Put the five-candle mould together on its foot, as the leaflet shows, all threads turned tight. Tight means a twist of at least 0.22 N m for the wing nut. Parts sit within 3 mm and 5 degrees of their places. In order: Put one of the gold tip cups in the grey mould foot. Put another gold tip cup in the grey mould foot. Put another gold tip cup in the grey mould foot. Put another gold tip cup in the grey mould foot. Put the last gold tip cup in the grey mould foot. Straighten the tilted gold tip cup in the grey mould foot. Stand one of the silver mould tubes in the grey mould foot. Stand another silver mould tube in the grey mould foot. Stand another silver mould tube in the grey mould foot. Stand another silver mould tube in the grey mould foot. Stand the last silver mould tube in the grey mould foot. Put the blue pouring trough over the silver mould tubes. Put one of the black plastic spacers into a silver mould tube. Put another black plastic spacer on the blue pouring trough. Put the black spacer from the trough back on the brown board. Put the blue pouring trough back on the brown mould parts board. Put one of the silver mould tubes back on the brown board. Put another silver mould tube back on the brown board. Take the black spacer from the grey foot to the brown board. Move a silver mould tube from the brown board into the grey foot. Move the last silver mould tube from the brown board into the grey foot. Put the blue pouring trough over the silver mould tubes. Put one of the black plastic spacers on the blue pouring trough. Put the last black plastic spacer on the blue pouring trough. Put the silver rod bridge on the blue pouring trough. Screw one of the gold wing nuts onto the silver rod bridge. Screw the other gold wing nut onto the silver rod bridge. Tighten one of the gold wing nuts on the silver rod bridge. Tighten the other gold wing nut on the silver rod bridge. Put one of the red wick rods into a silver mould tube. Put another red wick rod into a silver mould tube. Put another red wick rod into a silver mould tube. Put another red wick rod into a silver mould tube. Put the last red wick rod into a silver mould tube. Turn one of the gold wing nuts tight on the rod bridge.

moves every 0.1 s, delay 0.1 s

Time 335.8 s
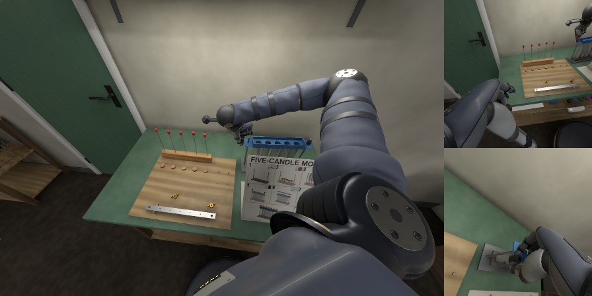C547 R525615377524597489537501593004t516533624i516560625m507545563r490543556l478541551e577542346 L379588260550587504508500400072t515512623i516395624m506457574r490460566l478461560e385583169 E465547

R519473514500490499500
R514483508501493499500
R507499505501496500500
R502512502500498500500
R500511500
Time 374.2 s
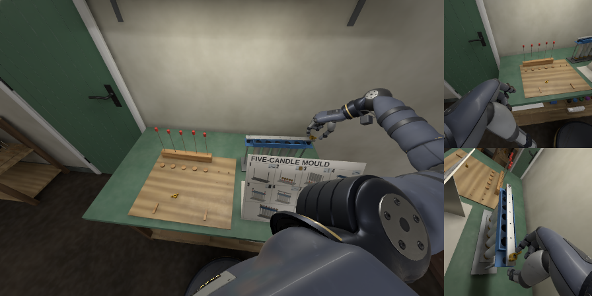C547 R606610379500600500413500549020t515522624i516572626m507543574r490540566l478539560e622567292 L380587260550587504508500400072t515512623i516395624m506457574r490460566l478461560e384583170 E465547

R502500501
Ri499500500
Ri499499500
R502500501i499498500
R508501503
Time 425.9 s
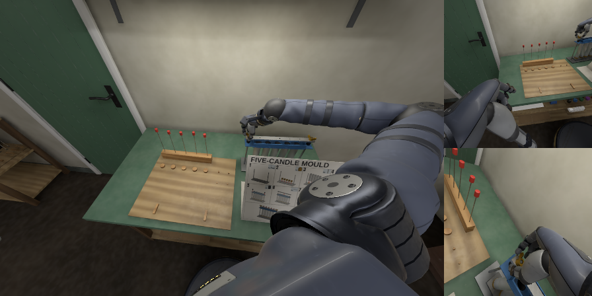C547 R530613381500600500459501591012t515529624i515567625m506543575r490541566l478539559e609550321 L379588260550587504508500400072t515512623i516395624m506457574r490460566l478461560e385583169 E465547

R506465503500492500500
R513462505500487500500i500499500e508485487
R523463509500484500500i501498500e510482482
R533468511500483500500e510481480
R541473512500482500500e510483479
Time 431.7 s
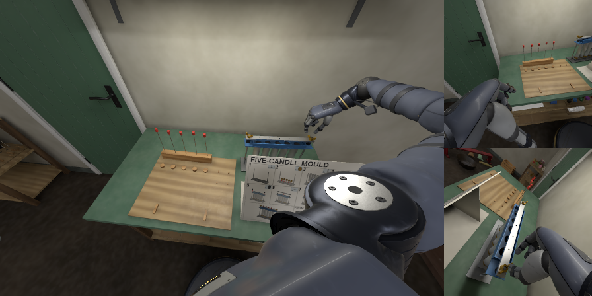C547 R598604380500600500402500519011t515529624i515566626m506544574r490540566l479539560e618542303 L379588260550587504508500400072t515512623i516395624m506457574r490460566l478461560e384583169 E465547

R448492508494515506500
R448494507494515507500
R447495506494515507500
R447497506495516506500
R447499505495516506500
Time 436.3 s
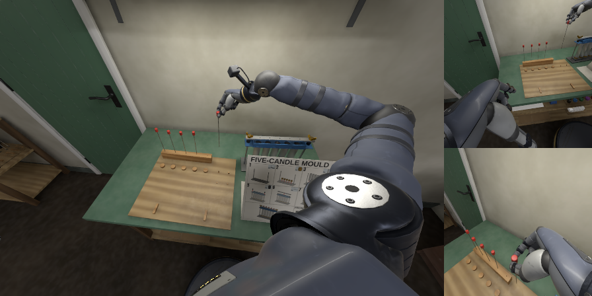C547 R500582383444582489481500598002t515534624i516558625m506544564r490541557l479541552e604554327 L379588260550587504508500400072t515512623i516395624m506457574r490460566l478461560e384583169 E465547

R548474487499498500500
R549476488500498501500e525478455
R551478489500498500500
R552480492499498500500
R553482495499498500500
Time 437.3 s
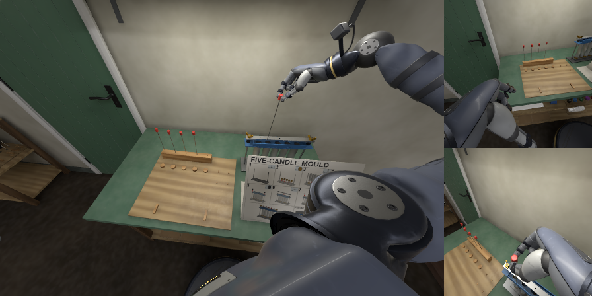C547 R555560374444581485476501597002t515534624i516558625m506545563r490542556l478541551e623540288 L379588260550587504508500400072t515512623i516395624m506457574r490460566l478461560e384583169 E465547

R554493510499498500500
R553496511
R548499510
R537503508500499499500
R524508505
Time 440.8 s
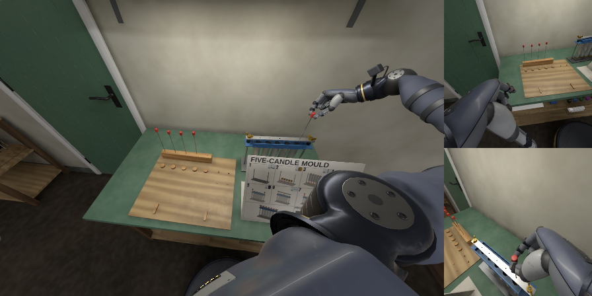C547 R592585380444581483472502596002t515534624i516558625m506545563r490542556l478541551e624547286 L379588260550587504508500400072t515512623i516395624m506457574r490460566l478461560e384583169 E465547

R500545500
R500544501
R500541501
R501533500
R501524500
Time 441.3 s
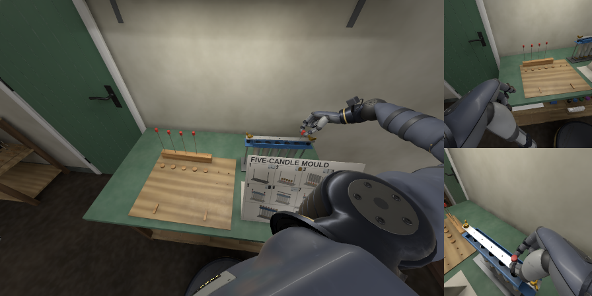C547 R592608380444581482472502596002t515534624i516558625m506545563r490542556l478541551e624552289 L379588260550587504508500400072t515512623i516395624m506457574r490460566l478461560e384583169 E465547

R500515500
R499508500
R500503500
hold
hold
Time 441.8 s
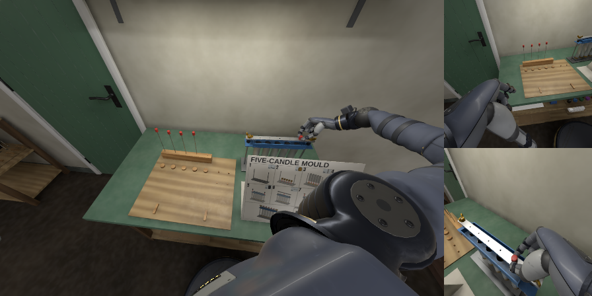C547 R592614380444581483472501596002t515534624i516558625m506545563r490542556l478541551e623554290 L379588260550587504508500400072t515512623i516395624m506457574r490460566l478461560e385583169 E465547

hold
Rt501506498i501495498r500501500
Rt500501500i500499500r500500499
Rt500498500i500501500r500499500
Rt500497500i500502500r500499500
Rt500496500i499504500
Rr500501500
Ri499504500m500499503r500499502l500499501
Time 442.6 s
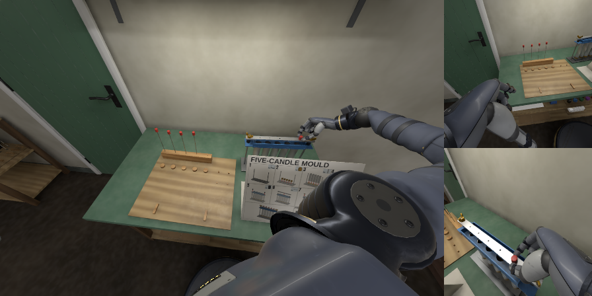C547 R592614380444581483472501596007t515531624i516560625m506545563r490541556l478541551e623554290 L379588260550587504508500400072t515512623i516395624m506457574r490460566l478461560e384583169 E465547

Rr500499506l501497503
Rm500499507r500499505l501498505
Rm500500505
R500496500r500500502l500500502
R499488500m500500502r500500502l500500502
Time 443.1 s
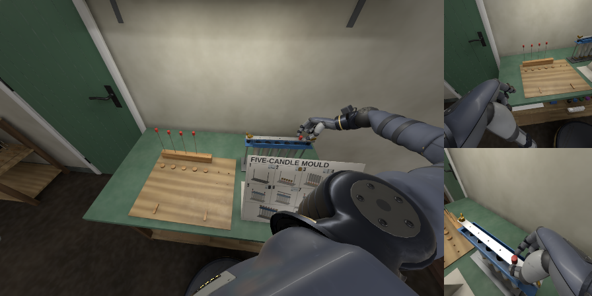C547 R592614380444581483472501596010t515529624i515565625m506544569r490540561l479539556e623554290 L379588260550587504508500400072t515512623i516395624m506457574r490460566l478461560e384583169 E465547

R493483500500499500500m500500502r500500502
R482483501m500500502r500500502
R468487502m500500502r500500502l501500502
R455490503m500500502r500500502
R447494504500499500500m500500502r500500502l500500502
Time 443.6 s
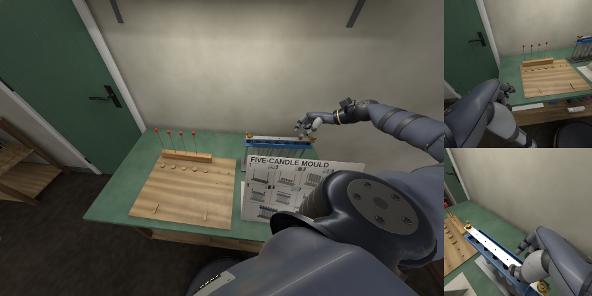C547 R585607381444581482472502596010t515529624i515565625m507544572r490540564l479539558e623551290 L379588260550587504508500400072t515512623i516395624m506457574r490460566l478461560e384583169 E465547

R445496504
R445498504501499500500
R445498504
R445499504
R445500504500499500500
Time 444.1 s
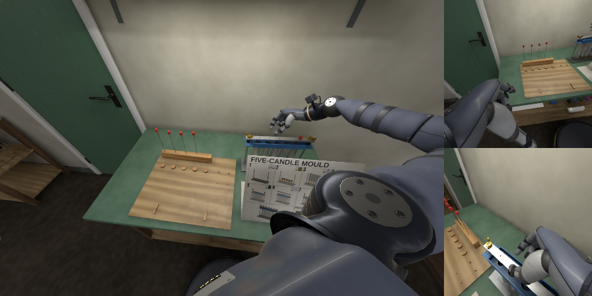C547 R556605383445581482470501595010t515529624i515565625m507544574r490540566l478539560e621548298 L379588260550587504508500400072t515512623i516395624m506457574r490460566l478461560e384583169 E465547

R445500504
R446500505
R446500505500499501500
R445500505
R445500505501499500500
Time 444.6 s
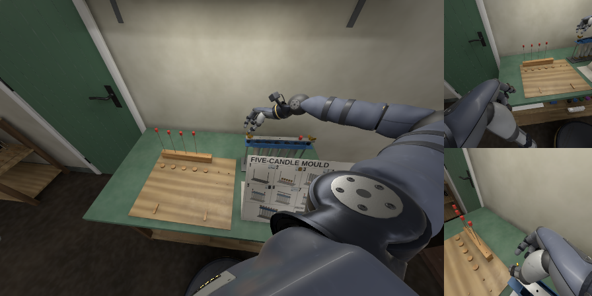C547 R527605386445581481468501595010t515529624i515565625m507544574r490540566l478539560e614549314 L379588260550587504508500400072t515512623i516395624m506457574r490460566l478461560e384583169 E465547

R446500506
R446501506
R446501506500500500500e468509533
R445502505e463510532
R446502506501499500500e461509530
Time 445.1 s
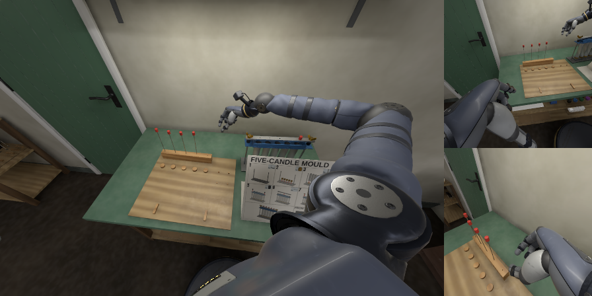C547 R497605389446581480467501594010t515529624i515565625m507544574r490540566l478539560e599555332 L379588260550587504508500400072t515512623i516395624m506457574r490460566l478461560e384583169 E465547

R447506505
R450508505
R459511504
R473513503501500500500
R486516502
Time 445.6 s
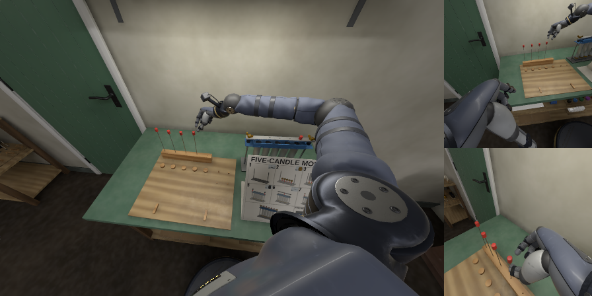C547 R471609392446582480466501594010t515529624i515565625m507544574r490540566l478539560e579560345 L380588260550587504508500400072t515512623i516395624m506457574r490460566l478461560e385583169 E465547

R495521500500500500500
R499518500
R500509500
R500502500
hold
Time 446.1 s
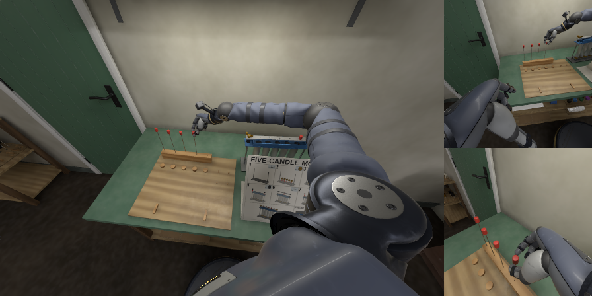C547 R467617392446582480466501594010t515529624i515565625m507544574r490540566l478539560e574564347 L379588260550587504508500400072t515512623i516395624m506457574r490460566l478461560e384583169 E465547

hold
R501500500t500505500i500495500
R501500501
Rt500505500i500494500
Rt500505500i501494500
R500500500t500499500i500496500
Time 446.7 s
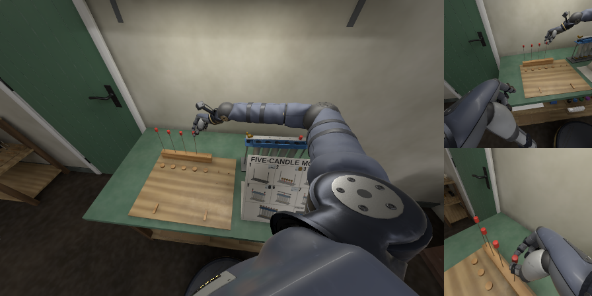C547 R467617393446582480466500594004t515533625i515560626m507544574r490540566l478539560e574564347 L379588260550587504508500400072t515512623i516395624m506457574r490460566l478461560e384583169 E465547

Rt501504498i501495498r500500499l501500499
Rt501509497i501492497m500500498r500500497l501501498
Rt502514496i502490496m500500497l501500497
Rt501512496r500500497
R500498500t501512496i502489496m500500497r500500497l500500497
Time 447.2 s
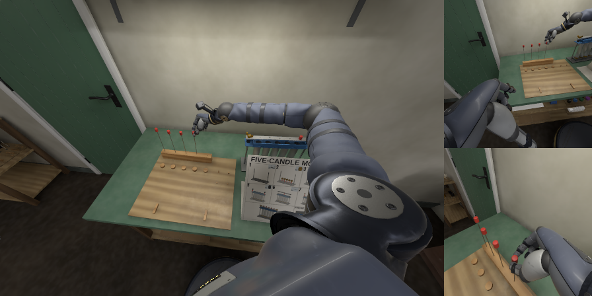C547 R467617393446582480466500594002t515534624i516558625m507544572r490540564l479539558e574564347 L379588260550587504508500400072t515512623i516395624m506457574r490460566l478461560e384583169 E465547

R500486500m500500497r500500497
R500473500t501511497m500500497r500500497l501501498
R501462500m500500497r500500497l501501498
R503458499
R509458498500501500500m500500497r500501497l500500498e511482497
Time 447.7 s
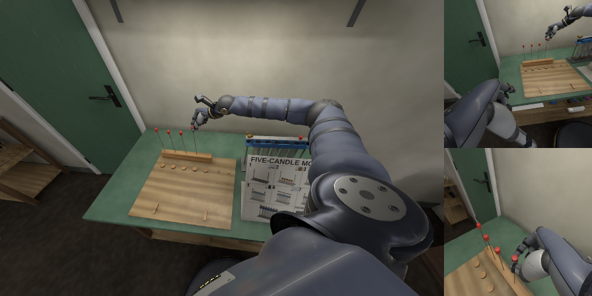C547 R467607393446582480466500594002t515534624i516558625m507544568r490540560l479540554e575561347 L379588260550587504508500400072t515512623i516395624m506457574r490460566l478461560e384583169 E465547

R517462496500502500500
R528465493500503500500m500500497l500501498
R537468489500503500500
R543471487500503499500m500501498r499501499l500501499
R545475486500503499500
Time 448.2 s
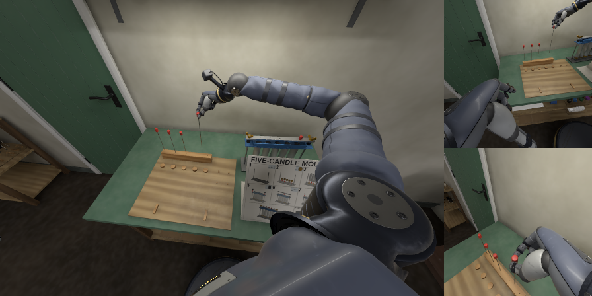C547 R478587390445582483470500595002t515534624i516558625m507544564r490541557l479541552e586554342 L379588260550587504508500400072t515512623i516395624m506457574r490460566l478461560e385583169 E465547

R546478485500502500500
R547480484500502500500r500502499
R548480484500503500500
R548482484500503499500
R548482486500503499500
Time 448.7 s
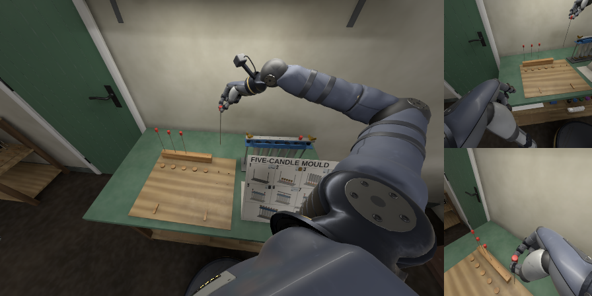C547 R503575382445582487475499597002t515534624i516558625m507545563r490543556l478541551e606550325 L379588260550587504508500400072t515512623i516395624m506457574r490460566l478461560e384583169 E465547

R549483488500502499500
R550484490500502500500
R550484493500503500500e519503464
R551484496500503500500e515507467
R551485498500503499500
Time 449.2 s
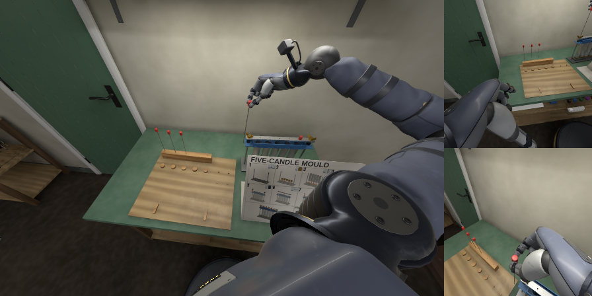C547 R529566375445583490481499598002t515534624i516558625m507545563r490543556l478541551e619550304 L379588260550587504508500400072t515512623i516395624m506457574r490460566l478461560e384583169 E465547

R551486500500503499500
R551487503500503499500t502512496
R552489506500503500500
R551490508500503500500e502505490
R549493509
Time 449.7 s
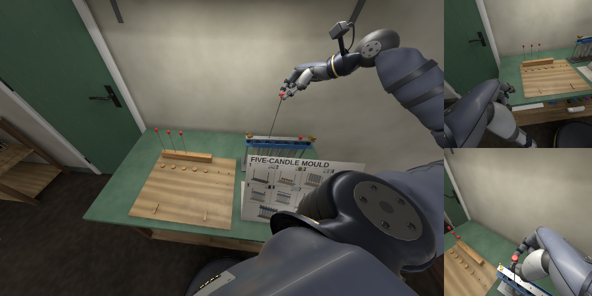C547 R557559376445583494487498599002t515534624i516558625m507545563r490543556l478541551e623552291 L379588260550587504508500400072t515512623i516395624m506457574r490460566l478461560e384583169 E465547

R545496510500501499500
R535501509500501499500
R523505506
R512511503
R504515501
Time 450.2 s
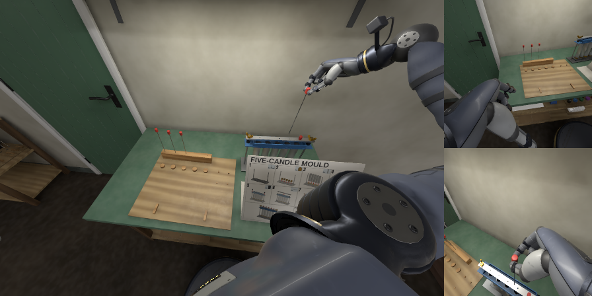C547 R577558380445583495489499599002t515535624i516558625m507545563r490543556l478541551e624554288 L379588260550587504508500400072t515512623i516395624m506457574r490460566l478461560e384583169 E465547

R500511501
hold
R500500500
hold
hold
R502501499
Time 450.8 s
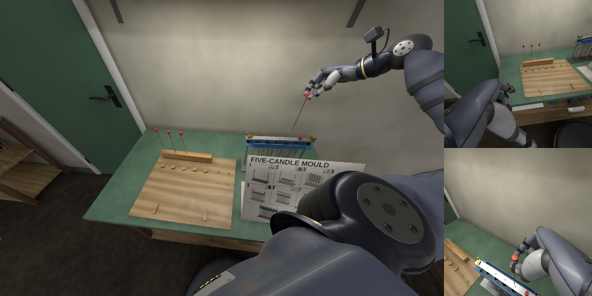C547 R579562381445583495489499599002t515535624i516558625m507545563r490543556l478541551e624554287 L379588260550587504508500400072t515512623i516395624m506457574r490460566l478461560e385583169 E465547

R503502499t502511497
R503502499
R503502499
R502502500
R501502500
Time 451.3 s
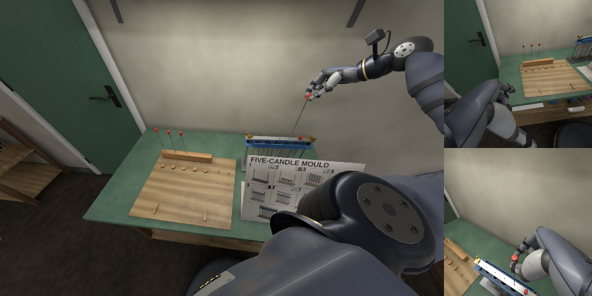C547 R580563380445583495489499599002t515534624i516558625m507545563r490543556l478541551e624554286 L379588260550587504508500400072t515512623i516395624m506457574r490460566l478461560e384583169 E465547

R500502500
R500503500
R500505500
R500505499
R500503499
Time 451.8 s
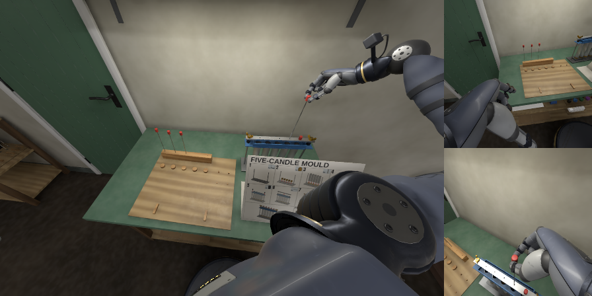C547 R580565380445583495489499599002t515534624i516558625m507545563r490543556l478541551e624555285 L379588260550587504508500400072t515512623i516395624m506457574r490460566l478461560e385583169 E465547

R500501500
hold
hold
R500509500
R500519500
R501530500e501506492
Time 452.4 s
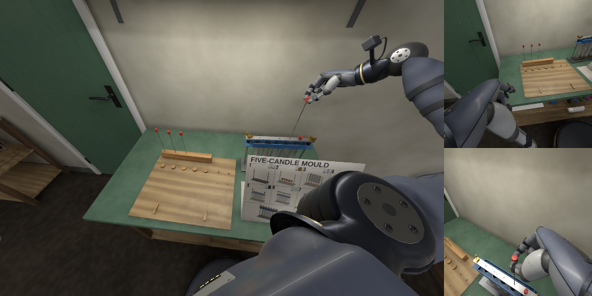C547 R580567380445583495489499599002t515534624i516558625m507545563r490543556l478541551e624555285 L379588260550587504508500400072t515512623i516395624m506457574r490460566l478461560e385583169 E465547

R501538500e501508491
R501543500e500510493
R500544500
R500545500
R501545500
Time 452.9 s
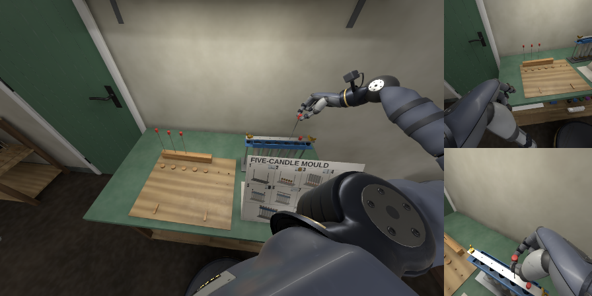C547 R580588380445583495489499599002t515534624i516558625m507545563r490543556l478541551e624559281 L379589260550587504508500400072t515512623i516395624m506457574r490460566l478461560e385584169 E465547

R501543500
R500541500
R500533500
R500524500
R500515500
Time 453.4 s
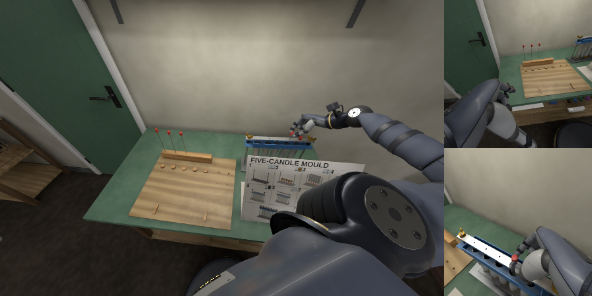C547 R580610380445583495489499599002t515534624i516558625m507545563r490543556l478541551e624563281 L379589260550587504508500400072t515512623i516395624m506457574r490460566l478461560e385584169 E465547

R500508500
R500503500
hold
R500500500
hold
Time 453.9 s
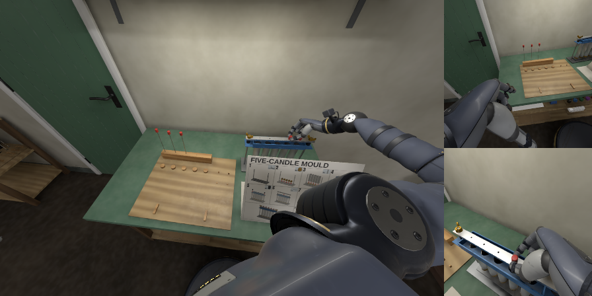C547 R580614380445583495489499599002t516534624i516558625m507545563r490543556l478541551e624563281 L379589260550587504508500400072t515512623i516395624m506457574r490460566l478461560e385584169 E465547

Rt502509497i501492497
Rt500503499i500497499
Rt500499500i500501500
Rt500498500i500502500
Rt500497500i500503500
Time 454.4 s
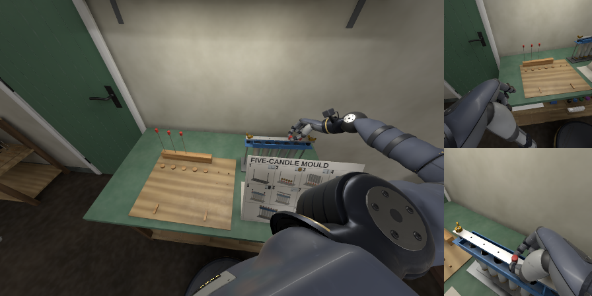C547 R580614380445583495489499599004t515533624i516559626m507545563r490543556l478541551e624563281 L379589260550587504508500400072t515512623i516395624m506457574r490460566l478461560e385584169 E465547

Rt500496500i500504500
Rm500500501
Ri500503500m500501503r500499502l501498503
R500498500i499502500m500499506r500498506l500498505
R500491500m500497506r500498504
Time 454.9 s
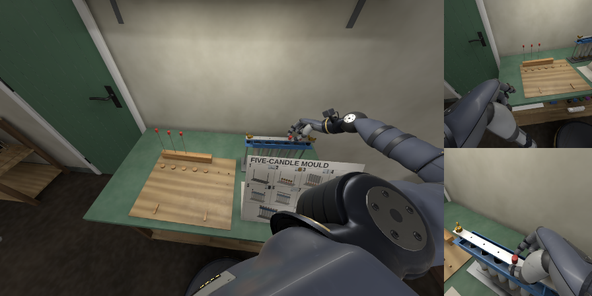C547 R580614380445583495489499599011t515529624i516564625m507545565r490542557l479540552e624563281 L379589260550587504508500400072t515512623i516395624m506457574r490460566l478461560e385584169 E465547

R497484500m499498506r500498506e501498497
R486483500m499501504r500499505l501500502e501496500
R473484500m500501504e500493506
R459487502500501500500m500500502l501500502
R449492503500502500500m500500502r500500501l500500502
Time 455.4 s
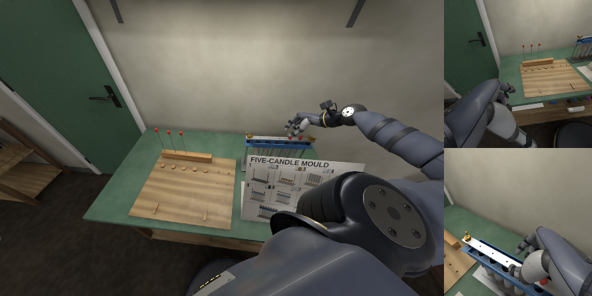C547 R573606381445583495489499599011t515529624i515565626m506544573r490540565l479539557e624561282 L379589260550587504508500400072t515512623i516395624m506457574r490460566l478461560e384584169 E465547

R444496503500504501500r500500501
R443497503500506501500m500500501e495486527
R443498503499507501500l500500501e492493531
R444499503499507501500e488498536
R444501504500507501500e484499540
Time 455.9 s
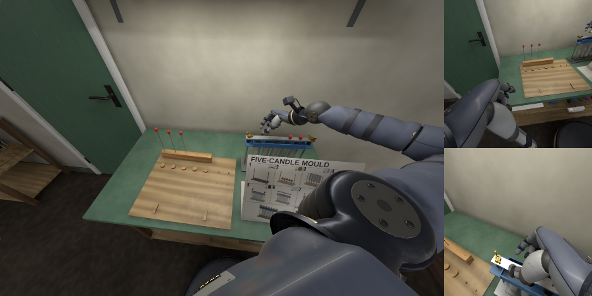C547 R543604383445583499498499600011t515529624i515565626m506543574r490540566l478539559e622553295 L380588260550587504508500400072t515512623i516395624m506457574r490460566l478461560e384583169 E465547

R444502505500507501500e480500543
R444501506500508501500
R444502506500508501500
R444503506500508501500
R445502506500508500500
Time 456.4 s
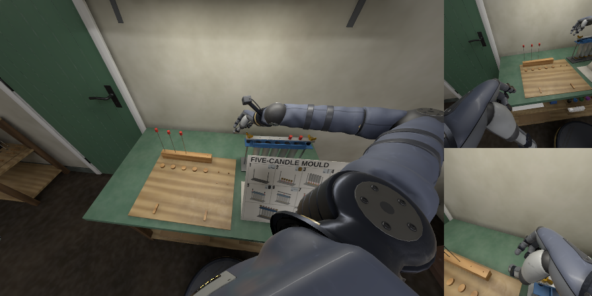C547 R513605386444583507511500599011t515529624i515565626m506543574r490540566l478539560e610552319 L379588260549587504508500400072t515512623i516395624m506457574r490460566l478461560e384583169 E465547

R445502507500508500500
R444502506500507501500e447495541
R444502505500507501500e443495538
R444501505500507501500
R444502504500508500500
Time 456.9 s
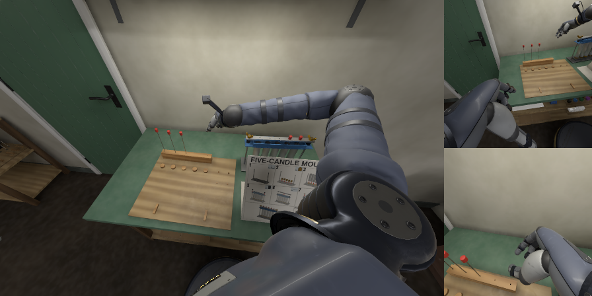C547 R483607390445582514525500597011t515529624i515565626m506543574r490540566l478539560e584550343 L379589260549587504508500400072t515512623i516395624m506457574r490460566l478461560e385584169 E465547

R445503503500507500500
R447505503500505500500e442502516
R452507503500503500500e446501510
R464508501500502500500
R478511500
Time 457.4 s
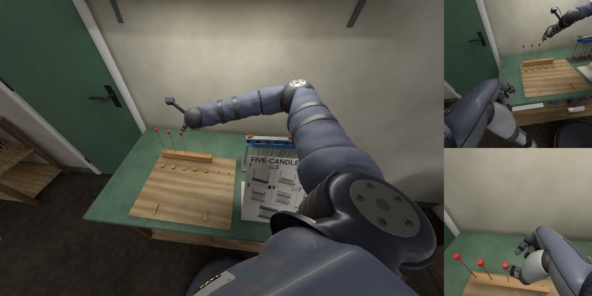C547 R456609392446582519533500594011t515529624i515565626m506543574r490540566l478539560e553551353 L380588260550587504508500400072t515512623i516395624m506457574r490460566l478461560e385583169 E465547

R490517500
R497521500
R501514501
R500505500
hold
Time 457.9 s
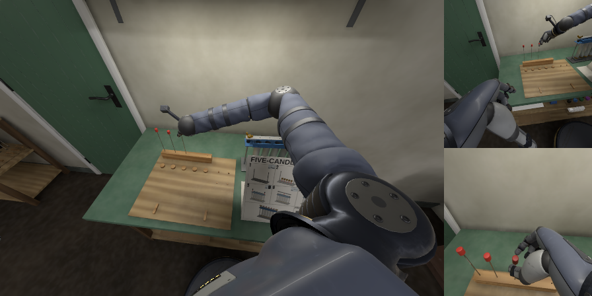C547 R451617392446582519534500594011t515529624i515565626m506543574r490540566l478539560e545556354 L379588260550587504508500400072t515512623i516395624m506457574r490460566l478461560e384583169 E465547

hold
R501500500t500504500i501495500
R502500500t500505500
Ri501494500
Rt499504500i500494500
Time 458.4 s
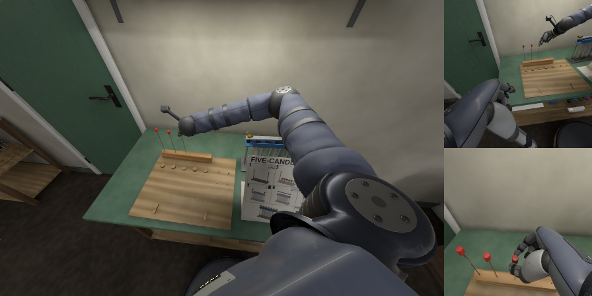C547 R452617392446582519534500594005t515532624i516561626m506543574r490540566l478539560e546556354 L379588260550587504508500400072t515512623i516395624m506457574r490460566l478461560e384583169 E465547

Rt500504500i500495500
Rt500502499i500497499
Rt501506498i501494497m500500498r500500498l501500499
Rt501510496i502489495m500500497r500500497l501500497
Rt501511496
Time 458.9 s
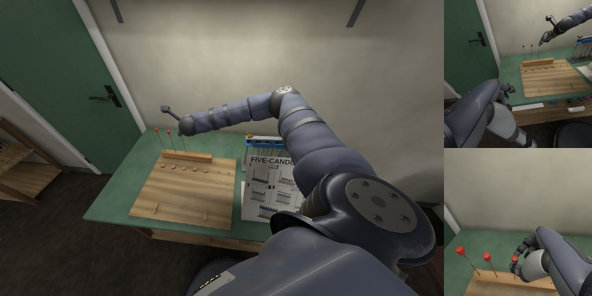C547 R452617392446582519534500594002t515534624i516558625m506544573r490540565l479539559e546556354 L379588260550587504508500400072t515512623i516395624m506457574r490460566l478461560e385583169 E465547

R500497499t501511497m500500497r500500497l501500497
R500486499m500500497r500500497l501500498
R500472500m500500497l501500498e503484501
R501462500m500500497r500500497l500500498e506478500
R503460500500500500500
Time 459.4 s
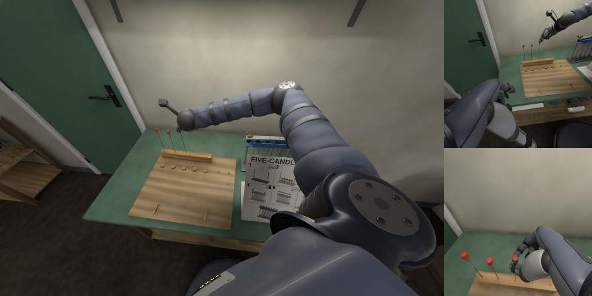C547 R452609392446582519534500594001t515534624i516558625m507544569r490540561l479539555e547552354 L379588260550587504508500400072t515512623i516395624m506457574r490460566l478461560e384583169 E465547

R510461503500499500500m500500497r500501497l500500498
R521467505500498500500
R534470508500496500500m500500497r500501498l500501498
R543472509499495500500e546489490
R548474508499494500500e550491486
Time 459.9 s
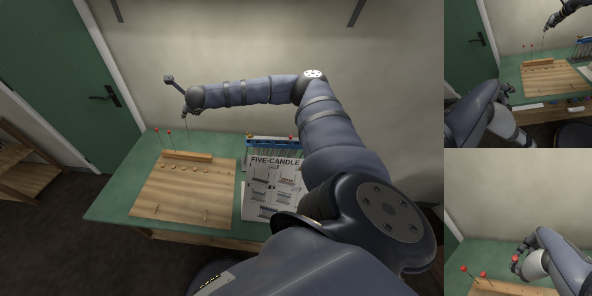C547 R463591394445582517530500595002t515534624i516558625m507544565r491541557l479540552e558545352 L380588260550587504508500400072t515512623i516395624m506457574r490460566l478461560e385583169 E465547

R549477507500494500500m500501498r499501499l500501499e551495482
R549478506500494500500e549499479
R549479505500494499500e546503477
R550479504500494499500r500502499l500501500e545504474
R551480502499495499500
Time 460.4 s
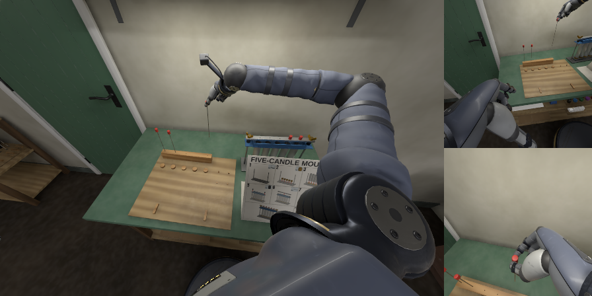C547 R489579397444582511520500598002t515534624i516558625m507545563r490542556l478541551e585543342 L379588260550587504508500400072t515512623i516395624m506457574r490460566l478461560e385583169 E465547

R550479500499495500500
R550479498500494500500
R550480496500494499500
R549480494500494499500
R549480492499495500500
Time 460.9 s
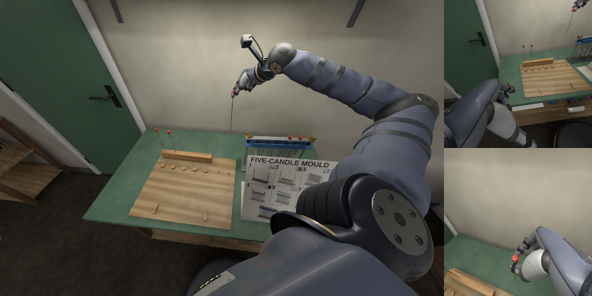C547 R515568396444583505510501600002t515534624i516558625m507545563r490543556l478542551e604548327 L379588260550587504508500400072t515512623i516395624m506457574r490460566l478461560e384583169 E465547

R550480491499495500500
R550482489500494499500
R549483487500494499500
R549485485499494499500e512518477
R550488485499494499500
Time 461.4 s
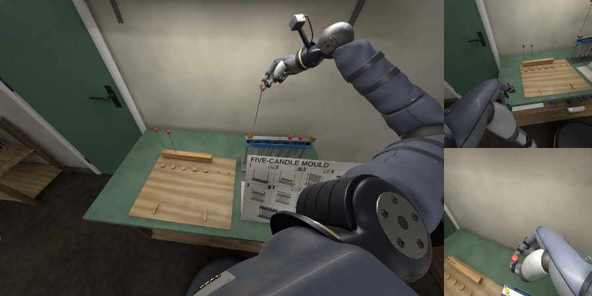C547 R542558389444583499500501600002t515534624i516558625m507545563r490543556l478542551e615554312 L379588260550587504508500400072t515512623i516395624m506457574r490460566l478461560e384583169 E465547

R549493486499494500500
R546499487499495499500
R536504490500496499500
R524509494500497500500
R512514497
